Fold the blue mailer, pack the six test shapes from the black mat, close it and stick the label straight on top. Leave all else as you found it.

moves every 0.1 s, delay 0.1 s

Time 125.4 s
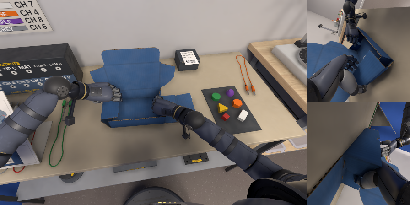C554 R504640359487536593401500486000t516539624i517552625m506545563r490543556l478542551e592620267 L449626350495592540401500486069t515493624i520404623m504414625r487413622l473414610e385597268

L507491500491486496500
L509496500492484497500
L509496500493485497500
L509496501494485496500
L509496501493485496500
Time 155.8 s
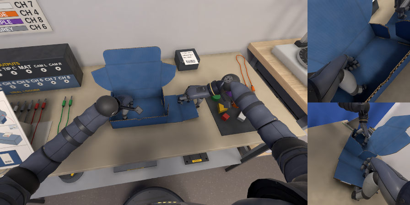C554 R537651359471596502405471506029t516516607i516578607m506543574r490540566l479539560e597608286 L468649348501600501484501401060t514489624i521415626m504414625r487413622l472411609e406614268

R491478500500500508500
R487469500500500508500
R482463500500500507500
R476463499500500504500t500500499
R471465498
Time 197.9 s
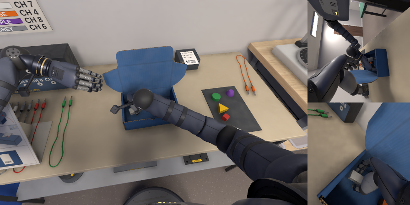C554 R476647351500600500458500591037t515521625i524572625m506573625r490542562l479539558e560614299 L440603350554569548424515563064t515493624i521413626m504413626r487413622l472411609e381588271

R503472496r500500502l500500502
R505466494
R508462491r500500502
R510458489r500499501
R521466491500498499500r500499501
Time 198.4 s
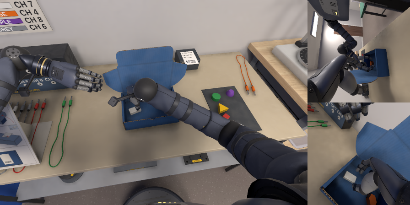C554 R479628347499600500458500591037t515521625i524572625m506573625r490541565l479539560e561611303 L440603350554569548424515563064t515493624i521413626m504413626r487413622l472411609e381588271

R539483498499494499500e537492501
R552495504499491500500r500499501e553491494
R556498506500490500500e557489488
R555498505500490500500
R554498504499490500500
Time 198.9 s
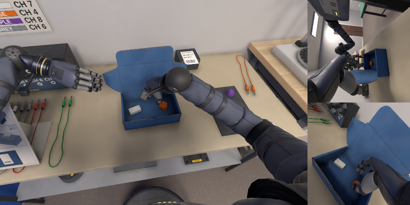C554 R505623348500600500445500583037t515521625i524572625m506573625r490540566l479539560e587605298 L439603350554569548424515563064t515493624i521413626m504413626r487413622l472411609e381588271

R553498504499490500500
R553498505500490500500
R554500508500490500500
R553502511500490500500
R551504515500489500500
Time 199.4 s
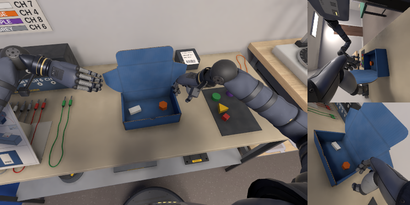C554 R534623352500600500430500571037t515521625i524572625m506573625r490540566l479539560e612592287 L440603350554569548424515563064t515493624i521413626m504413626r487413622l472411609e381588271

R549506519499488500500
R548508523499488500500
R547509525500487500500
R547510525500487500500
R548510524500487500500
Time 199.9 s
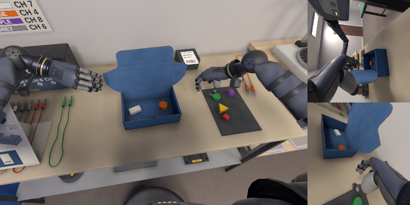C554 R561627364500600499415500553037t515521625i524572625m506573625r490540566l479539560e618585284 L440603350554569548424515563064t515493624i521413626m504413626r487413622l472411609e381588271

R547510524501487499500
R547510525501487499500
R536508519500490500500
R516504508500495500500
R504501501
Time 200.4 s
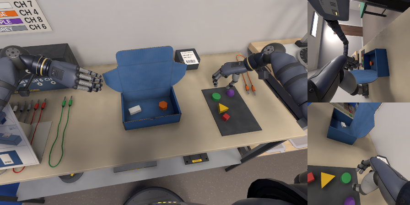C554 R581631375499600500407499536037t515521625i524572625m506573625r490540566l479539560e613585291 L440603350553569548424515563064t515493624i521413626m504413626r487413622l472411609e381588271

R500499499
hold
hold
hold
R500501500
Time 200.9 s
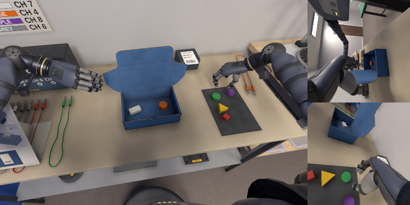C554 R581631375500600500407500536037t515521625i524572625m506573625r490540566l479539560e613585291 L440603350554569548424515563064t515493624i521413626m504413626r487413622l472411609e381588271

hold
R500500500
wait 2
R497507496t500492500i500508500m500508500
R494515493t500491500i500509500m500509500
R494519492i500508500m500508500
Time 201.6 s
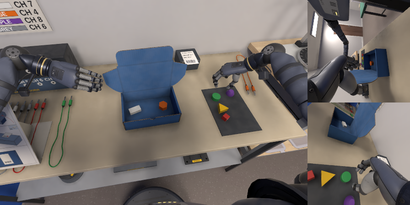C554 R580634374500600500407500536044t515517625i524576625m506576625r490540566l479539560e614586290 L440603350554569548424515563064t515493624i521413626m504413626r487413622l472411609e381588271

R494518493
R495519494
R497520496
R499520498
R499519499
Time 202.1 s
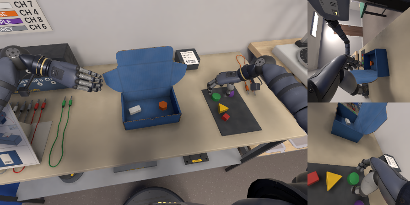C554 R578644371500600500407500536055t514512625i524581625m506582625r490540566l479539560e612591288 L440603350554569548424515563064t515493624i521413626m504413626r487413622l472411609e381588271

R500512500
hold
hold
hold
Rt500505500i500496500m500496500
Rt500506500i500495500m500495500
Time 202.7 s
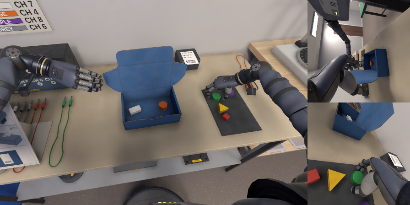C554 R578648371500600500407500536055t515512625i524581625m506582625r490540566l479539560e612592288 L440603350554569548424515563064t515493624i521413626m504413626r487413622l472411609e381588271

Ri500495500
Rt500505500i500495500m500495500
R499501500t500505500i500495500m500495500
Ri500495500m500495500
Rt500505499i500495500m500495500
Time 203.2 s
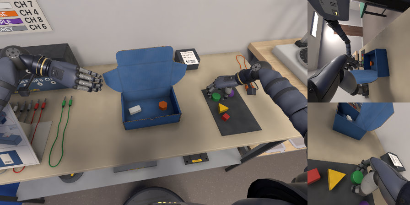C554 R578648371500600500407500536044t515515625i524573625m506574625r490540566l479539560e612592288 L440603350554569548424515563064t515493624i521413626m504413626r487413622l472411609e381588271

Rt500506499i500495500m500495500
Ri500495500m500495500
Rt501500500i499500500m500495500
Rt500503500i500499500m500499500
Rt501507499i499498499m500498499r500501498l500501498
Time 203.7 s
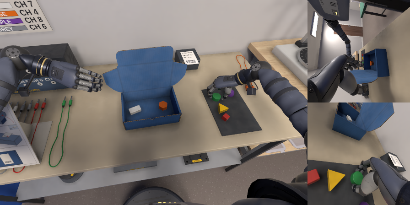C554 R577648371500600500407500536038t515517624i524570626m506569626r490540566l479539560e612592288 L440603350554569548424515563064t515493624i521413626m504413626r487413622l472411609e381588271

Rt500508499m500499499r500500497l501500497
Rt500508499i500496499m500497499
Rr500500497l501500497
Rr500500497
hold
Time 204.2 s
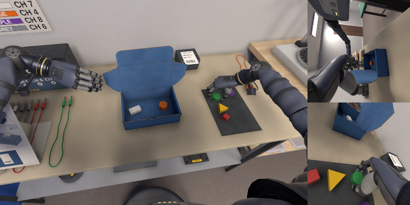C554 R578648371500600500407500536036t515518624i524569625m506570625r491540562l479539556e612592288 L440603350554569548424515563064t515493624i521413626m504413626r487413622l472411609e381588271

Rr499501498l500501498
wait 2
R500499500
R500490499
R498479499
R491473496500499500500
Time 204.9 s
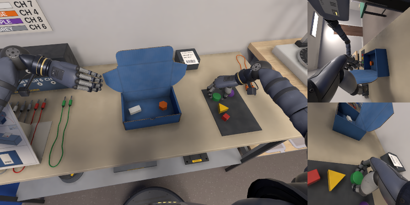C554 R577645370500600500407500536036t515518624i524569625m506570625r490541560l479540554e613590287 L440603350554569548424515563064t515493624i521413626m504413626r487413622l472411609e381588271

R482472491500497500500
R472474486500496500500
R464477482500495500500
R458481478500495500500
R455483477500495500500e500498501
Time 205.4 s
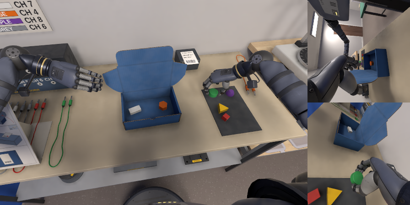C554 R563632364501600500405500530036t515518624i524569625m506570625r490541560l479540554e615588286 L440603350554569548424515563064t515493624i521413626m504413626r487413622l472411609e381588271

R453484477499494500500
R453484478499494501500
R452488478500494501500
R451492480500494500500
R450496482500495500500
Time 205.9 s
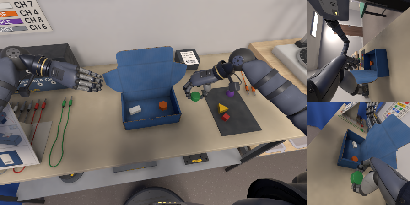C554 R537624351501600500402501519036t515518624i524569625m506570625r490541560l479540554e610591291 L440604350554569548424515563064t515493624i521413626m504413626r487413622l472411609e381588271

R450500483500495501500
R453505485500495501500
R459512487500496501500
R471522490500497501500
R482531493500498500500
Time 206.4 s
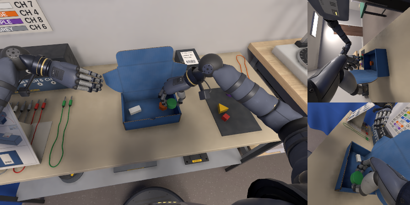C554 R513628343500600500401500511036t515518624i524569625m506570625r490541560l479540554e598599297 L440604350554569548424515563064t515493624i521413626m504413626r487413622l472411609e382588271

R492536497
R498538499
R500533500
R501526500
R501514500
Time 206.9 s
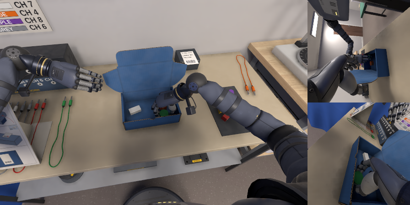C554 R509646342500600500400500509036t515518624i524569625m506570625r490541560l479540554e595605293 L440603350554569548424515563064t515493624i521413626m504413626r487413622l472411609e381588271

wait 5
R500499500
hold
hold
hold
Rt500503500i500498500m500498500
Rt501500500i500499500m500499500
Rt500498500i500502500m500502500
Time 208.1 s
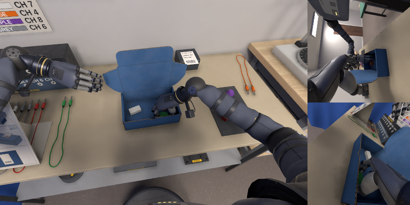C554 R510648342500600500400500509037t515518624i524569625m506570626r490541560l479540554e595605293 L440603350554569548424515563064t515493624i521413626m504413626r487413622l472411609e381588271

Rt500497500i500503500m500503500
Rt500497500i500505500m500505500
Rt500493500i500510500m500510500r500500502l500500501
Rt500496500r500499503l500500503
Rt500498500
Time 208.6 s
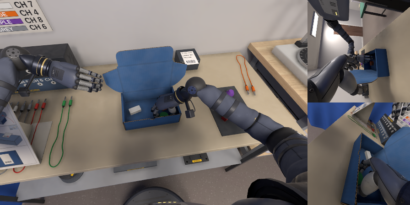C554 R510648342500600500400500509052t515511624i524579625m506579626r490541561l478540555e595605293 L440603350554569548424515563064t515493624i521413626m504413626r487413622l472411609e381588271

Rr500499503l500500503
Ri499501500r500500502
R499494499r500500502
R499482499r500500502l500500501
R498472500r500500502
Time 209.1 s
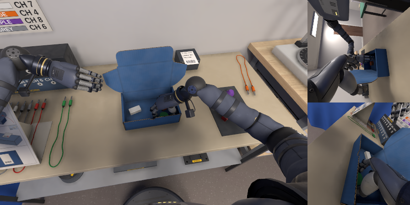C554 R509645342500600500400500509054t515512624i523581625m506581626r490540565l478540558e595604293 L440603350554569548424515563064t515493624i521413626m504413626r487413622l472411609e381588271

R497466500l500499501
R496462499
R494458499
R506465503500504500500l501499501
R528481510500512500500
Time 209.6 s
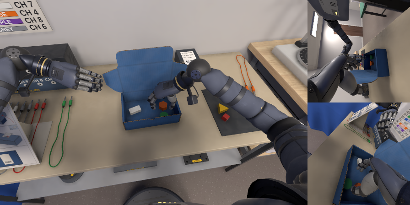C554 R509625342500600501401500512054t515512624i523581625m506581626r490540566l478539559e596598299 L440604350554569548424515563064t515493624i521413626m504413626r487413622l472411609e382588271

R545493514499517500500
R550497515499518500500
R549498516500518500500
R548500517500517500500
R548502518500515500500
